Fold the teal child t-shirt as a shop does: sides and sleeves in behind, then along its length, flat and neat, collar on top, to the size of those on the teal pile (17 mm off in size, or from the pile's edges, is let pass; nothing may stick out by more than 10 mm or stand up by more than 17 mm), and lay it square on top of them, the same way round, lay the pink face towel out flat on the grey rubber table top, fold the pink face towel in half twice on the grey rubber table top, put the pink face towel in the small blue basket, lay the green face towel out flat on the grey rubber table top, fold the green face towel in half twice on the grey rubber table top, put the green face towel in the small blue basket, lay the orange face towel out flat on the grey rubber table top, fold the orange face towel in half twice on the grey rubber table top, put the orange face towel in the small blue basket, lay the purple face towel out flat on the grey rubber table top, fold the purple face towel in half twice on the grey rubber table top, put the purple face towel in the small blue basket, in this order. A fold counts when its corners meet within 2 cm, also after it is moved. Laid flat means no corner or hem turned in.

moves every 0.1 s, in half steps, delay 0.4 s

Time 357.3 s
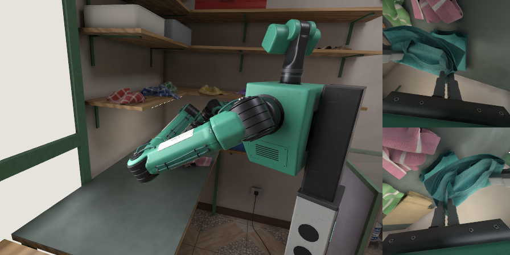C517 R505596557434574516443466425006e622573592 L488596534466574558444534425006e468589424

R483496521502476503500 L501496512502478503500
R483498521502476503500 L503498510502476503500
R483498521502478503500 L503498510502476503500e515498539
R487496515501484502500 L502498506501482502500
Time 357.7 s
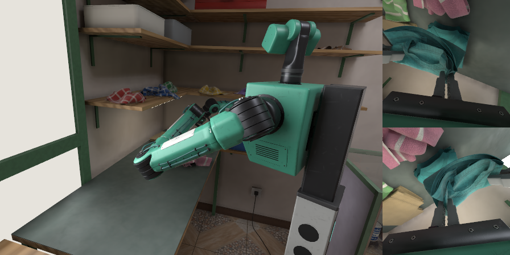C517 R500596563431572504459465415006e625571593 L488596537454572552458534416006e472590433

R490496510501488502500 L500498503501488502500
hold
L502496499500498500500
hold
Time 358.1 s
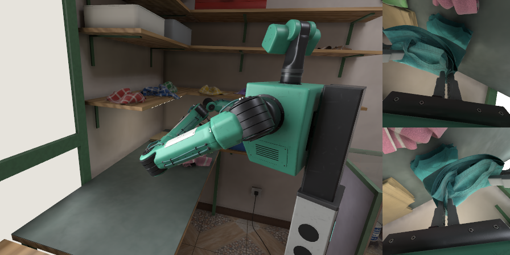C517 R497596567430571494474466410006e625569594 L489595540445571545471534411006e475591441

hold
hold
hold
hold
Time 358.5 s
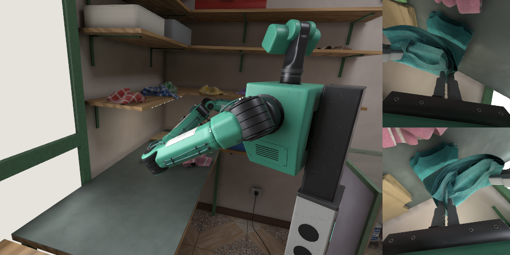C517 R495596569429570490479466408006e625568594 L489595541443570542476535409006e476591443

hold
R490498503 L488500501
R475500510500498503500e479496499 L475500507500500503500
R461500515501498504500 L461500512501500504500
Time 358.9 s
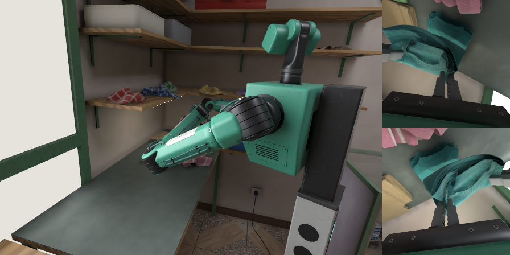C517 R496596569430570490479466408006e625568594 L489595541443570542476534409006e476591444

R452500517501498504500 L455500517501500504500
R449500519501498504500 L451502518501498504500
R449500519502500506500 L449502517502498506500
R449500517502500506500 L449502517502500506500e488486494
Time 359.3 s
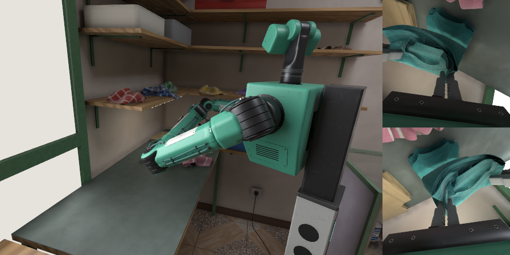C517 R492596571429570490480466408006e623568594 L485595542442570542475534409006e476590443

R450502514502500506500 L450502514501500504500e488484494
R450502514 L449502512501500504500e491488495
R450504514501500504500 L449504512501500504500e494492495
R449506512502498506500 L449506512501500504500e495494496
